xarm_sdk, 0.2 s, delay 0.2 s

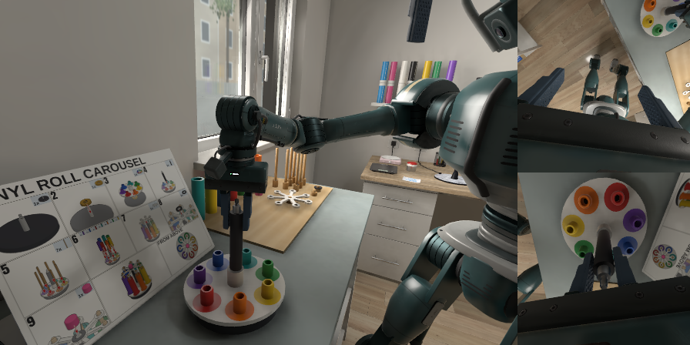R 579 -124 178, 0 0 -100, 90 -43 0, 28. L 401 115 503, 0 0 -100, 0 -100 0, 110. Base. Camera 699 343 426, -31 -91 -29, -95 32 4
right.set_servo_cartesian([578.9, -124.2, 178.3, -179.9, 0.1, 64.8])
right.set_gripper_position(213)
left.set_servo_cartesian([400.9, 114.8, 502.6, 180.0, 0.0, 0.1])
left.set_gripper_position(850)
base.move(0.0, 0.0, 0.0)

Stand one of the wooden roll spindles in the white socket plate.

right.set_servo_cartesian([578.1, -125.2, 178.3, -179.4, 0.2, 63.9])
right.set_gripper_position(279)
left.set_servo_cartesian([400.6, 114.5, 502.7, 180.0, 0.0, 0.1])
base.move(-0.1, 0.1, 0.0)
